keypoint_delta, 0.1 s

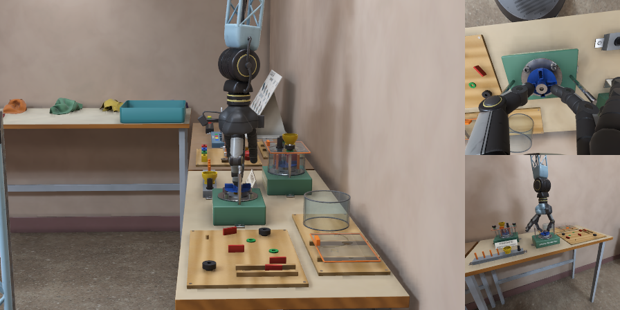R 16 381 1637, 0 100 0, 10 0 99, 31, tips 0 -28 176, 30 125 157, 0 26 178, -30 124 157. Camera 484, 0 20 98, 100 0 0

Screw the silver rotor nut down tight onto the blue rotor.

R499500500526500499474500501i500501500m500501500r500500500
